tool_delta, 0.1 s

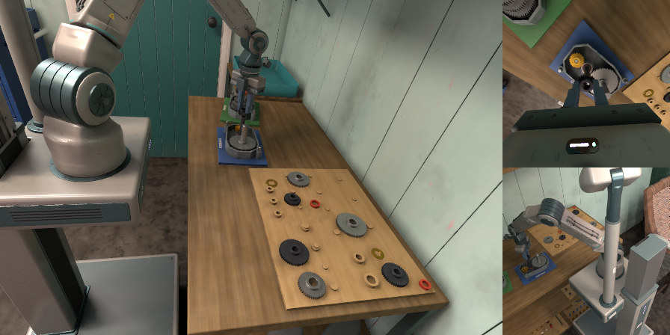R 36 414 907, -1 100 0, 81 1 -59, 24. Base. Camera 1341, 9 59 80, 99 -15 0

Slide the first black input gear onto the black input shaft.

R500501501500500500476 B500500500
